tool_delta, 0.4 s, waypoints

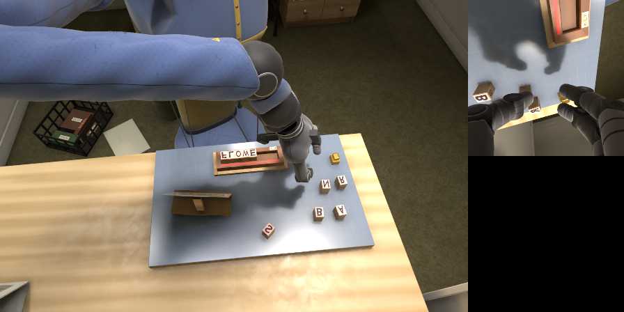R 164 654 387, 39 91 11, 18 -19 96, 36, tips 0 -30 177, 15 29 178, -15 28 178. Camera 1572, -4 85 53, 100 4 0

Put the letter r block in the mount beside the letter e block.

R417480551491478493501t500500500i500501500m500500500
